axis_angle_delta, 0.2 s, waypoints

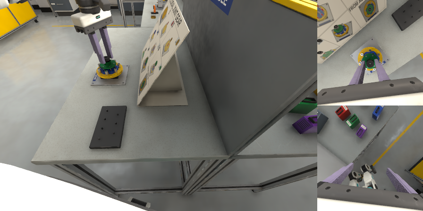R 310 -340 230, 0 0 -100, -64 -77 0, 128. L 587 372 90, 0 0 -100, -97 22 0, 36. Base. Head 15 49. Camera 145 21 387, 63 17 -76, 27 -96 0

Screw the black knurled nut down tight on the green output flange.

right position: 0.0 0.0 0.0
left position: 0.0 0.0 0.0; rotation: 0.00 0.00 1.00 28.0
base: 0.0 0.0 0.0
